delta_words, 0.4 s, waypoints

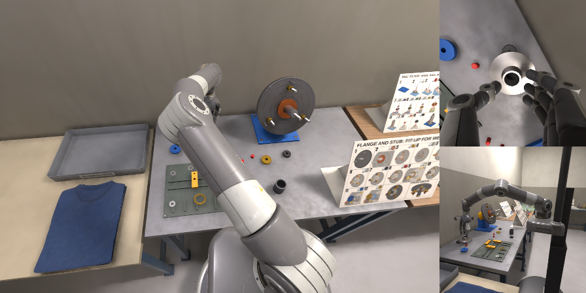R -72 751 708, -11 99 4, 50 1 87, 46, tips 0 -36 176, 30 34 178, 0 33 178, -30 34 178. Base. Head 0 54. Camera 1695, 0 81 59, 100 0 0

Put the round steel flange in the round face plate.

R left 7 down 5 away 2 tipaway 1 ccw 9 tipright 1 open 1t500500500i500500500m500501500r500500500 B500500500
